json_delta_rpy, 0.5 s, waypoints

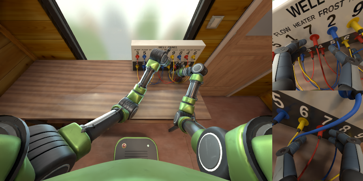R 717 -353 68, 84 0 -54, 25 -89 38, 60, tips 0 -40 146, 12 38 147, -12 38 147. L 716 -189 173, 84 0 -54, -25 -89 -38, 59, tips 0 39 146, 12 -37 147, -12 -38 146. Base. Head 0 56. Camera 105 -2 638, 55 0 -83, 0 -100 0

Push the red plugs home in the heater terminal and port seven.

{"right": {"position": {"x": -49.9, "y": -4.2, "z": 37.5}, "thumb": {"thumb_x": 0.0, "thumb_y": -1.0, "thumb_z": -1.0}, "index": {"index_x": 0.0, "index_y": -0.1, "index_z": -0.1}, "middle": {"middle_x": 0.0, "middle_y": 1.0, "middle_z": -0.5}}, "left": {"position": {"x": -29.6, "y": 3.5, "z": 17.8}, "rotation": {"roll": -0.1, "pitch": 0.1, "yaw": 0.0}, "thumb": {"thumb_x": 0.0, "thumb_y": 0.6, "thumb_z": -0.4}, "index": {"index_x": 0.0, "index_y": 0.1, "index_z": 0.2}, "middle": {"middle_x": 0.0, "middle_y": -0.5, "middle_z": 0.6}}, "base": {"forward": 0.8, "left": -0.1, "turn_left": 0.0}}
